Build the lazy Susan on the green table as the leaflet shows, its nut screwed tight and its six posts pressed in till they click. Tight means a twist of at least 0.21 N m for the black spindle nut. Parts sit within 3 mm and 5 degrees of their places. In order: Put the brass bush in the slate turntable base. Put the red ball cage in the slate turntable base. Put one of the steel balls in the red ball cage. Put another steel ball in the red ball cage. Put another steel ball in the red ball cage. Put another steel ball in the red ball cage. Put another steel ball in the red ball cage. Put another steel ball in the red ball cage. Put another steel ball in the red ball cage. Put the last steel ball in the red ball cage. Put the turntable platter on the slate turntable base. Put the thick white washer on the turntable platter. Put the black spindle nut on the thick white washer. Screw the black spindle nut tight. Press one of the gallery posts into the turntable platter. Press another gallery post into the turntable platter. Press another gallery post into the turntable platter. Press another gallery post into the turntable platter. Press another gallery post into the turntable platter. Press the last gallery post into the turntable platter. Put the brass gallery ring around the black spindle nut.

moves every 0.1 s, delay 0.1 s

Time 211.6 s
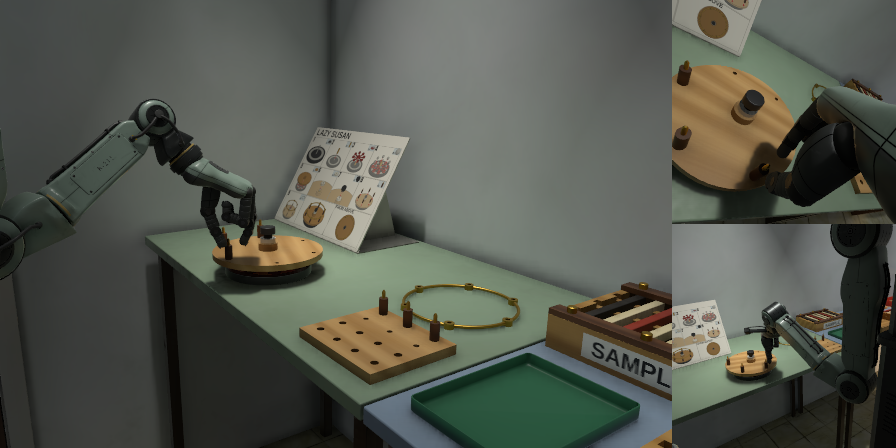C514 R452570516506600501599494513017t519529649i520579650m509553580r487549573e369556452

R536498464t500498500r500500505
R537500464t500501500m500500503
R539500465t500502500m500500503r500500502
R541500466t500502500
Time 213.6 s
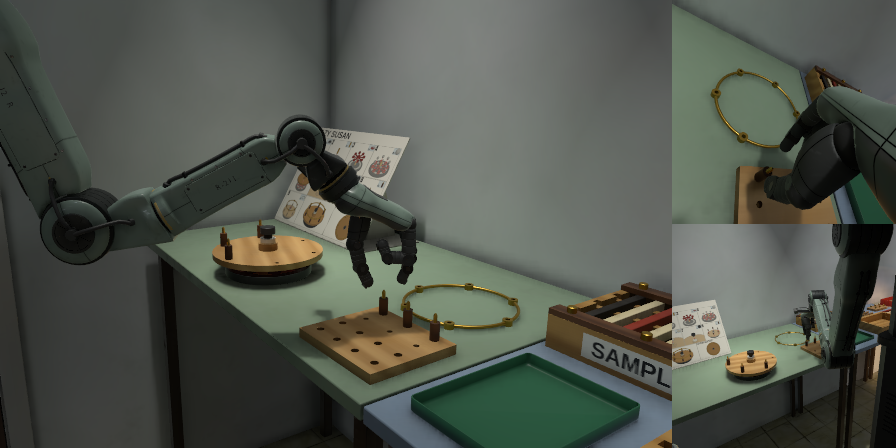C514 R518574472506600501599494512022t520528649i520585650m508552589r487549580e405550457

R500520500
R500519501t500504500i501496500
R500514501t500504500i501496500
R500508500t499504500i500496500
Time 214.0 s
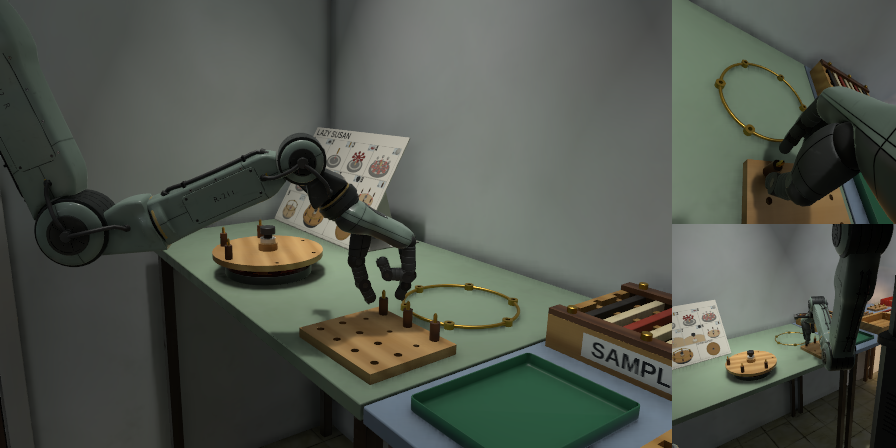C514 R518582472506600501599494512015t520532649i520582650m508552589r487549580e403551457

Rt500504500i500496500
Rt500504500i500496500
Rt500504500i500496500
Rt500504500i500496500
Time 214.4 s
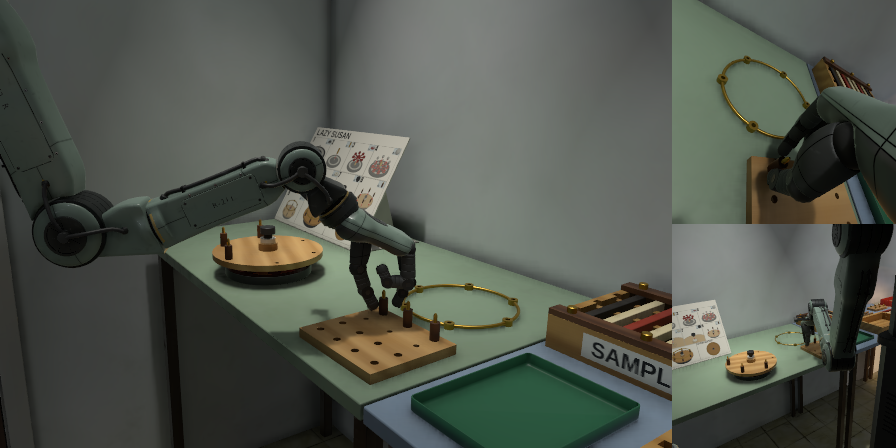C514 R518584472506600501599494512008t520537649i521577650m508552589r487549580e403551457

Rt500504500i501496500
Rt500504500i501495500
Rt500499500i500498500
Rt500504499i500496499r500500499
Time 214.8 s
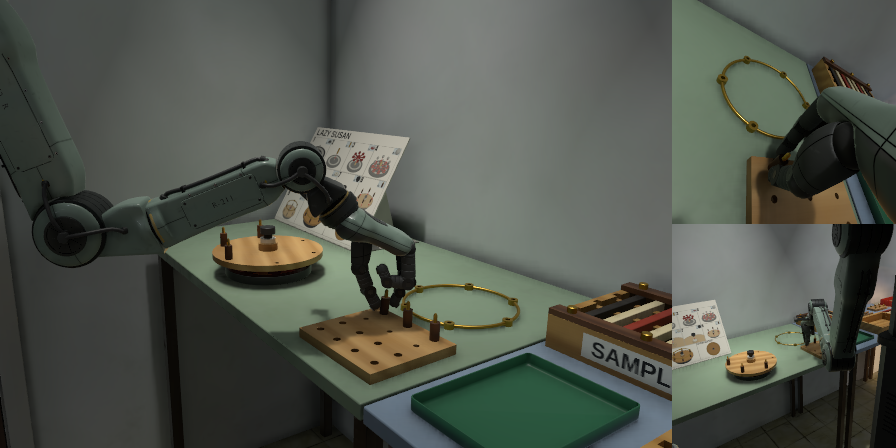C514 R518584472506600501599494512002t520541649i522572650m508552589r487549580e402551457

R500499500t501510497i501492497m500500497r500500497
R500494500t501514496i502489496m500500496r500500496
R499488501
R493482507500499500500t501513496i502489497m500500496r500500497
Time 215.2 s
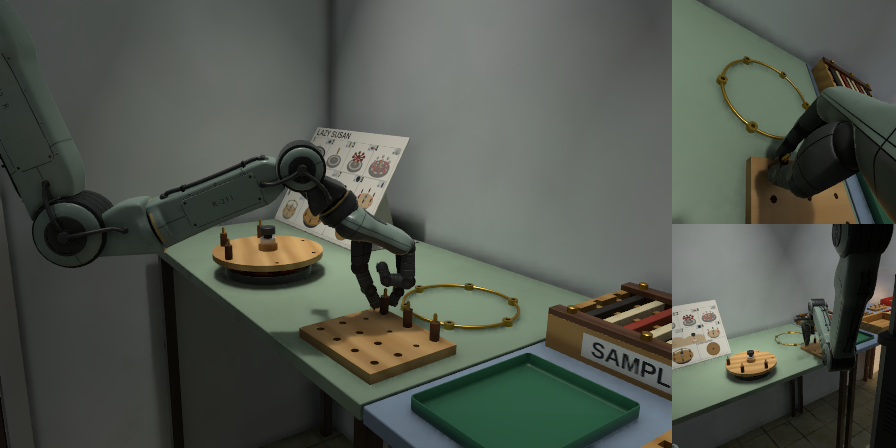C514 R518583472506600501599494512000t520542649i522571650m508552586r487549576e403551457

R485478514500498500500m500500496r500500497
R475481522500496500500m500500496r500500497
R467486529500494500500m500500496r500501497
R463489533500492501500
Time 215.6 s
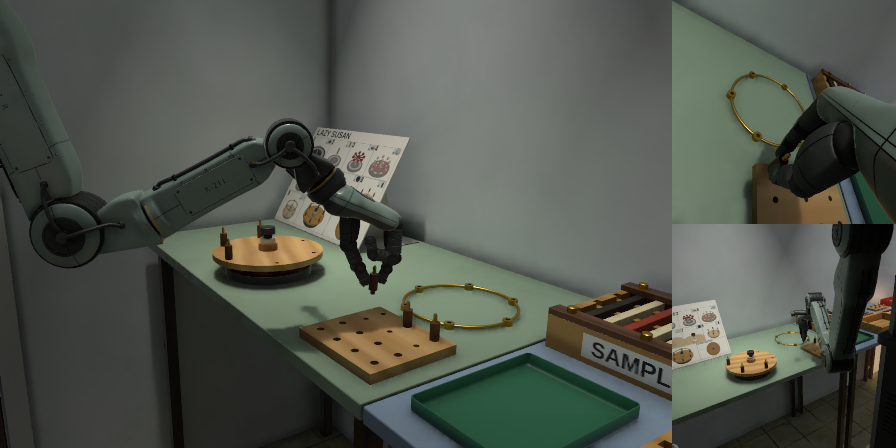C514 R510574480507600501598493516000t520542648i522571650m508553581r487549573e397553459

R463491533500491501500m500500496r500501497
R464493533500490501500
R463493533500490501500m500501497r500501497
R463492533500490501500
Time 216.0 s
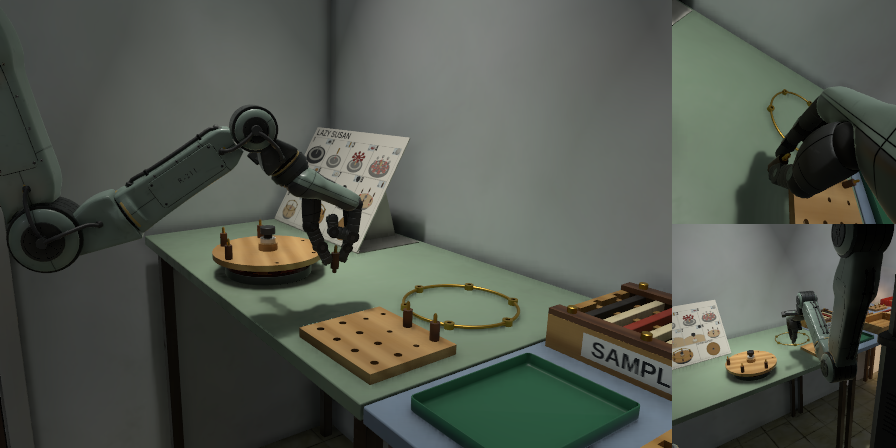C514 R496571493507600501596493528000t520542648i522571650m508553577r487550570e390554459

R463492534501490501500
R463494534501491501500
R465497532500493501500
R471505526500495501500
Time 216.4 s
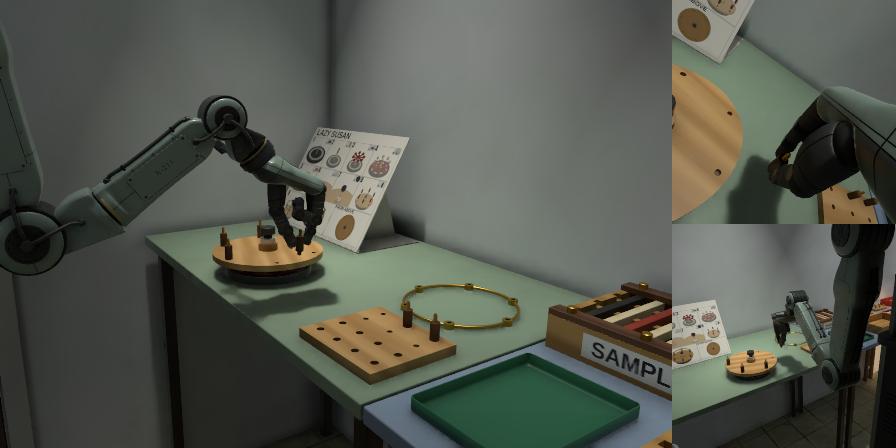C514 R480567508506600502591493541001t520542648i522571650m508554576r487551568e383555459

R480511519501497501500
R489514510501498501500
R496513503
R499508500
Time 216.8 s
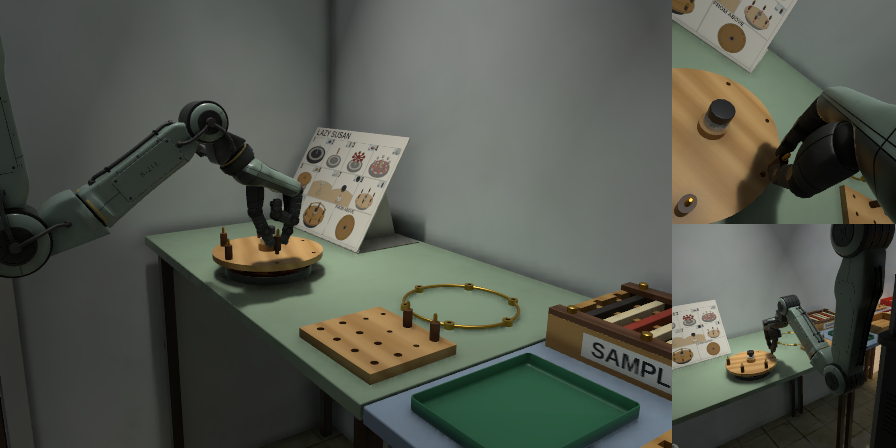C514 R470571516506600502589494546001t520542648i522571650m508554576r487551568e377556457

R500503500
hold
hold
hold
R501502499
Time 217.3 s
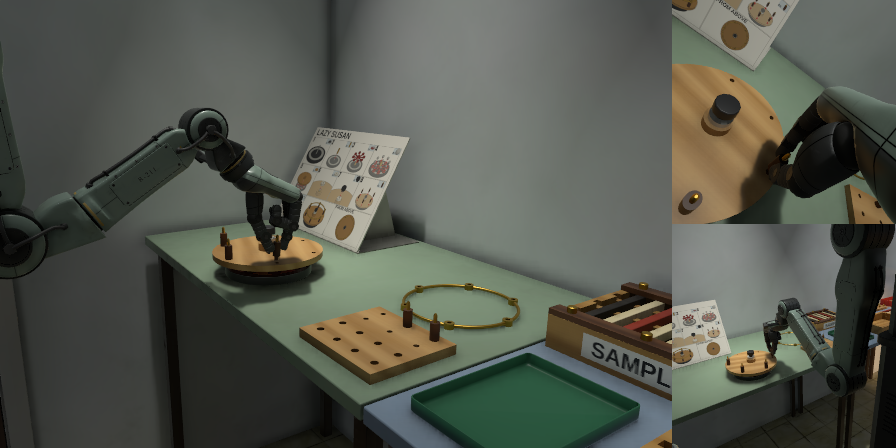C514 R470573516505600503589494546001t520542648i522571650m508554576r487551568e376556457

R501503499
R500503500
R500503500
R500503500
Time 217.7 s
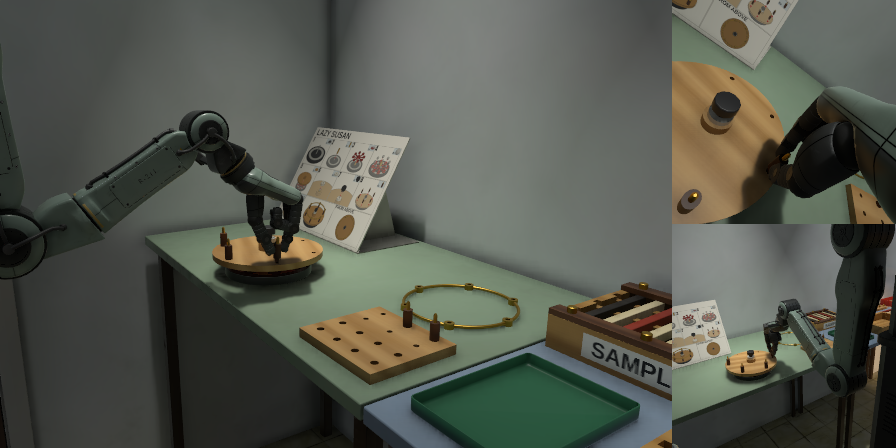C514 R470574516505600503589494546001t520542648i522571650m508554576r487551568e376556457

R500502500
R500501500
R500502500
R500503500t502512496r500501500
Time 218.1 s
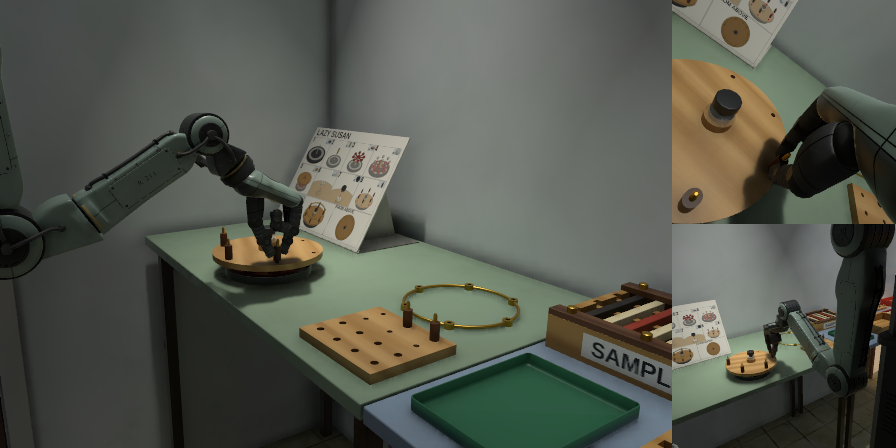C514 R470575516505600503589494546001t520542648i522571650m508554576r487551568e375556457

R500503500
R500503500
R500504500
hold
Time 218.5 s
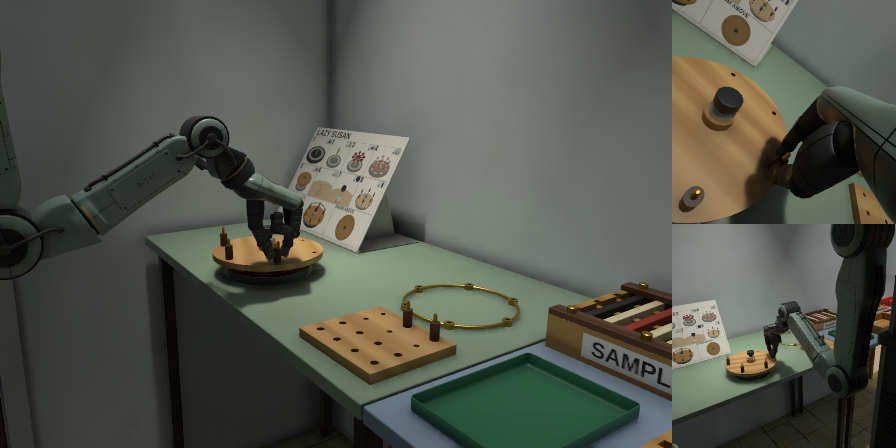C514 R470576516506600503589494546001t520543648i522571650m508554576r487552568e375556457

hold
R500500500
hold
hold
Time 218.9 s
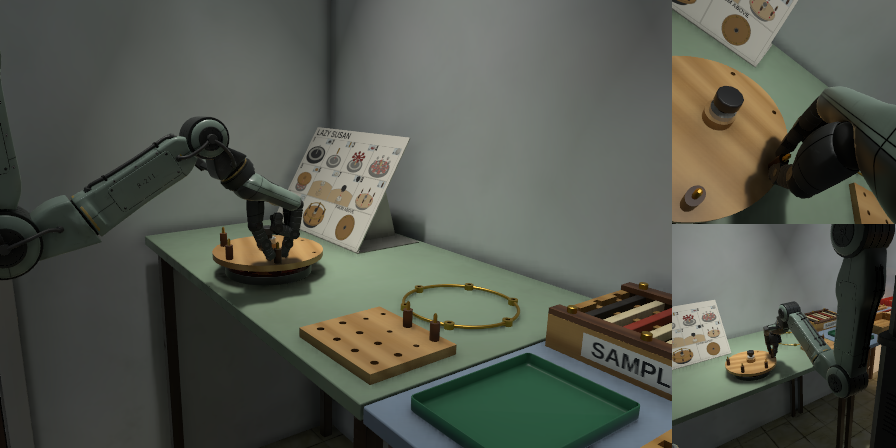C514 R470577516505600503589494546001t520543648i522571650m508554576r487552568e375556456

hold
hold
hold
R500499500t501506498i500494498
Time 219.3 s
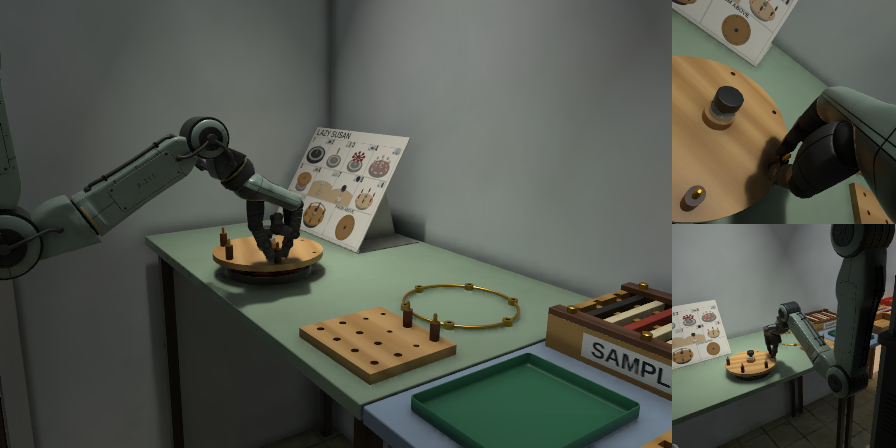C514 R470577516505600503589494546001t520543648i522571650m508554576r487552568e375556456

Rt501500500i500499500
Rt500499500i500501500
R500498500
R500493500i500501500
